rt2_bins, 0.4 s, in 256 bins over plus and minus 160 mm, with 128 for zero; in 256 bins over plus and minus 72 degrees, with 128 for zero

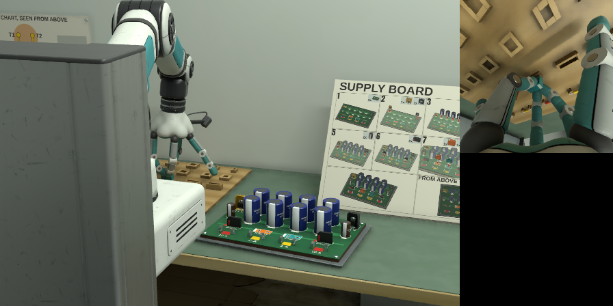R 739 234 43, -7 8 -99, -100 0 7, 8, tips 0 -11 145, 106 -34 135, 6 11 145, -6 11 145, -104 -34 137. Base. Camera -782 -509 607, 89 34 -30, 35 -94 -1

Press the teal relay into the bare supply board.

0 128 128 132 128 128 128 208 128 128 128 122 130 131 128 127 128 128 127 128 135 130 132 128 128 128
